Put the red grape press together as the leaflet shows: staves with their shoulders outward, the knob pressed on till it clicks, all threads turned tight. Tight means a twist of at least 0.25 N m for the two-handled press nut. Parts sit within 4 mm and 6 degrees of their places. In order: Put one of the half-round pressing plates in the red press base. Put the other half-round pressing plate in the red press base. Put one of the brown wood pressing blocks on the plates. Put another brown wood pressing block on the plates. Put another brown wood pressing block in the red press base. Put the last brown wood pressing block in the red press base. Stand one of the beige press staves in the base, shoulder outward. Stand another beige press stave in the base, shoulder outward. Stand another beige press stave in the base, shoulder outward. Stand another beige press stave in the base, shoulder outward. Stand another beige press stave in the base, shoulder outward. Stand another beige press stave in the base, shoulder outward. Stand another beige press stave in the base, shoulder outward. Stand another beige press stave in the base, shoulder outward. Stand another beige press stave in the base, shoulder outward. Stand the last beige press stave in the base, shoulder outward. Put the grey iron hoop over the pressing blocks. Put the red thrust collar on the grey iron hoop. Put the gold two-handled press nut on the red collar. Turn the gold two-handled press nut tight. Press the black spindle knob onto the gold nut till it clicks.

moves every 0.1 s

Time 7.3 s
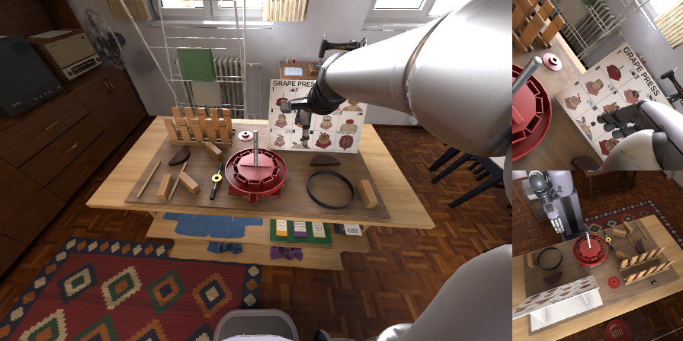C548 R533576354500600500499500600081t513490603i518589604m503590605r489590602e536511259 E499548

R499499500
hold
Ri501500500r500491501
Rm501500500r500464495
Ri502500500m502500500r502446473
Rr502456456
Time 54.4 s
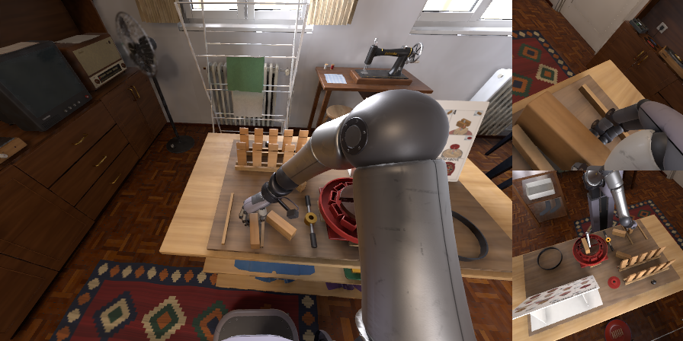C548 R501637318501599486400500493023t513522604i520557605m506557605r492534552e537532291 E499548

R502477501r500500498e496486487
R506466505e496481482
R519459511500501500500r500500498e502480480
R537456516500502500500e513481481
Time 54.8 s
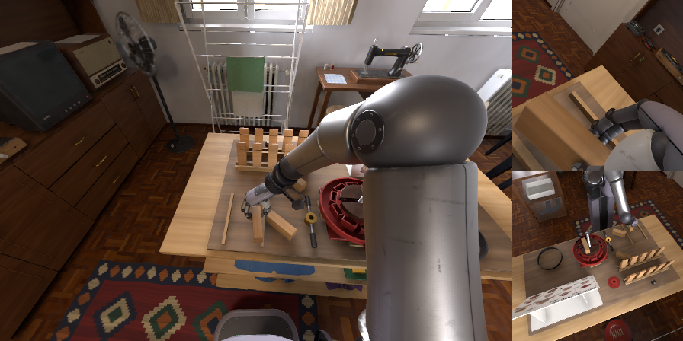C548 R504626321501599486400500493023t513522604i520557605m506557605r492534550e537527287 E499548

R556460519500503500500r500501498e523486485
R570468519500503500500e530491490
R578476518500504500500e534498496
R581482517499504500500e535503500
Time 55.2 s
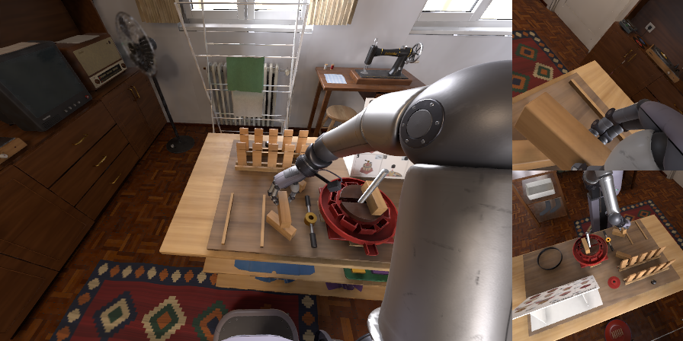C548 R526616327500599486400499497023t513522604i520557605m506557605r492535548e545524283 E499548

R582485517499504499500r500501499e535507502
R582486516499504499500e535511504
R582487516499504499500e536515506
R581489516499504499500e536519508
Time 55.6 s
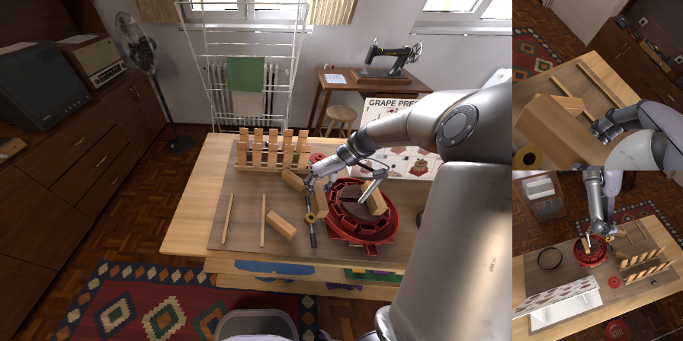C548 R552612333499599485400499502023t513522604i520557605m506557605r492535547e557526284 E499548

R577493515e534522509
R568497512500503499500e531524510
R554501508
R538504505500502499500
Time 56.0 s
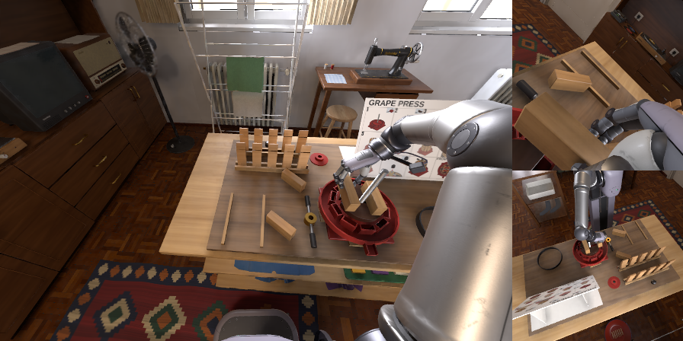C548 R573611336499599485400499505023t513522604i520557605m506557605r492536547e567534286 E499548

R523504502
R512502501
hold
hold
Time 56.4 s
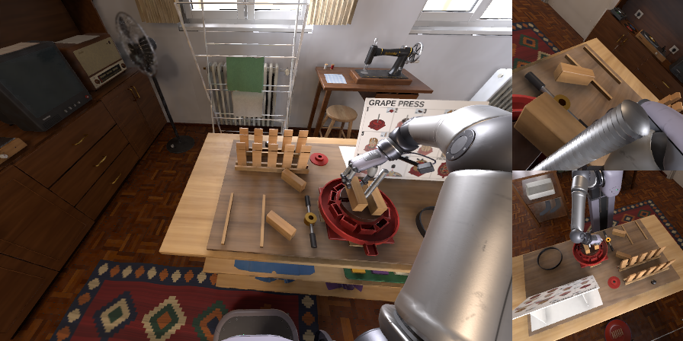C548 R578612337499599485400500506023t513522604i520557605m506557605r492536547e570537287 E499548

R499499499
hold
Ri499491498r500498501
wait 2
Rr500498501
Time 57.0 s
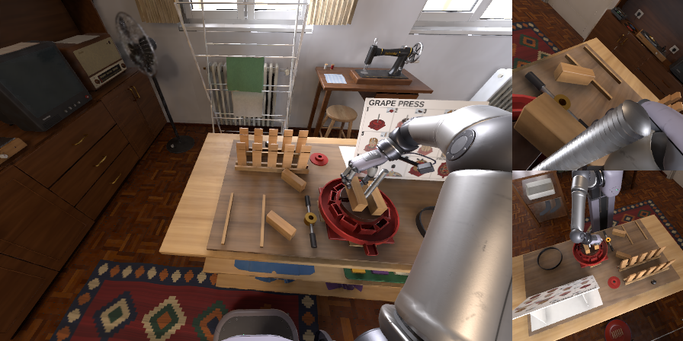C548 R578612337499599485400500506023t513522604i521557605m506557605r492532549e570537287 E499548

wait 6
R503504500499501499500
R506509500497502498500
R507512500497503498500
R505512499
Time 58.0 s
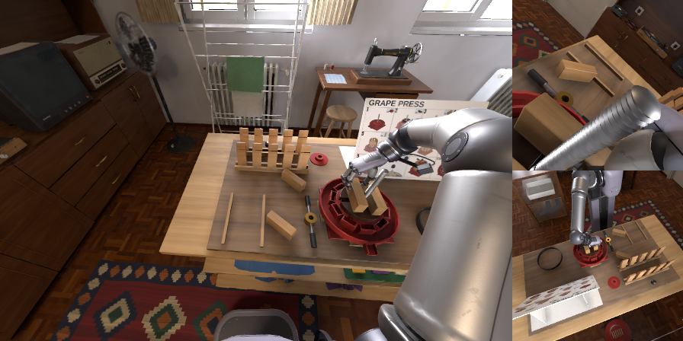C548 R579614337500599483400501507023t513522604i521557605m506557605r492532549e571539289 E499548

R502508499499501499500
hold
hold
hold
